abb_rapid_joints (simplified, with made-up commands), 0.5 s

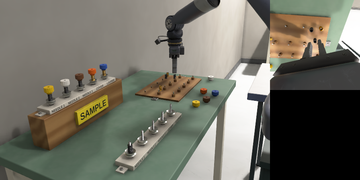R joints 21 58 59 0 63 -42, 600 -211 54, 0 0 -100, 35 -94 0, 22. Torso joints 529. Base. Camera 123 930 410, 50 -80 -35, -86 -51 -5
MoveAbsJ [21.4,57.5,59.1,0.1,63.3,-42.1], v10, fine, tool0;
g_MoveTo 22.2;
Set_torso [529.2];
Set_base [0.0,0.0,0.0];

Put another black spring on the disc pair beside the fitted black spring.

MoveAbsJ [21.4,59.7,59.6,0.1,60.7,-42.0], v50, fine, tool0;
Set_base [-0.1,0.0,0.0];
